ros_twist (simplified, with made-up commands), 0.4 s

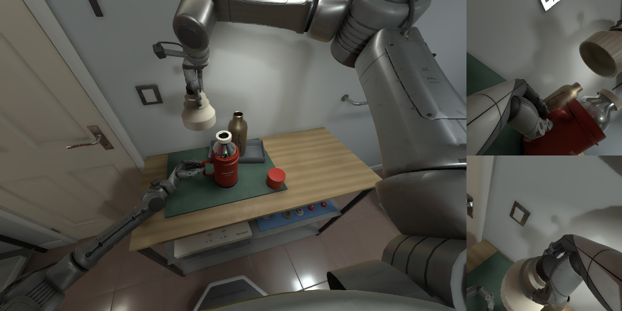R 671 12 1253, 1 0 -100, 99 14 1, 62, tips 12 12 134, 26 90 135, 6 90 136, -12 83 132. L 600 36 965, 1 -100 0, -100 -1 0, 8, tips 16 -37 134, 20 -61 135, 7 -62 135, -11 -61 131. Base. Head -11 46. Camera 136 -14 1498, 68 -14 -72, -19 -98 0

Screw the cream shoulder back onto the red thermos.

right_twist: {linear: {x: -0.134, y: -0.168, z: 0.020}, angular: {x: 0.00, y: 0.00, z: 0.65}}
right_gripper: {position: 0.047}
right_thumb: {thumb_x: 0.000, thumb_y: 0.000, thumb_z: 0.000}
right_index: {index_x: 0.000, index_y: 0.000, index_z: 0.000}
right_middle: {middle_x: 0.000, middle_y: 0.000, middle_z: 0.000}
right_ring: {ring_x: 0.000, ring_y: 0.000, ring_z: 0.000}
left_twist: {linear: {x: 0.000, y: -0.001, z: 0.000}, angular: {x: 0.00, y: 0.00, z: 0.00}}
left_gripper: {position: 0.000}
left_thumb: {thumb_x: -0.003, thumb_y: 0.000, thumb_z: 0.000}
left_index: {index_x: 0.000, index_y: 0.000, index_z: 0.000}
left_middle: {middle_x: 0.000, middle_y: 0.000, middle_z: 0.000}
left_ring: {ring_x: 0.000, ring_y: 0.000, ring_z: 0.000}
cmd_vel: {linear: {x: 0.000, y: 0.000}, angular: {z: 0.000}}
head: {pan: 0.00, tilt: 0.00}
